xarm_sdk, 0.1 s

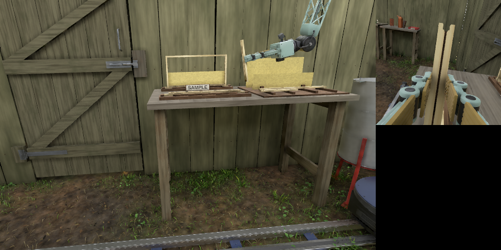R 714 -553 1015, 95 -23 -21, -24 -97 0, 26. Base. Camera 1434 490 1007, -31 -90 -30, -94 33 -3
arm.set_servo_cartesian([713.6, -553.1, 1015.0, 180.0, -77.6, -13.9])
arm.set_gripper_position(125)
base.move(0.0, 0.0, 0.0)

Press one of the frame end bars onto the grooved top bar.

arm.set_servo_cartesian([709.3, -568.0, 996.9, 182.8, -85.8, -16.7])
arm.set_gripper_position(0)
base.move(0.1, 0.0, 0.0)
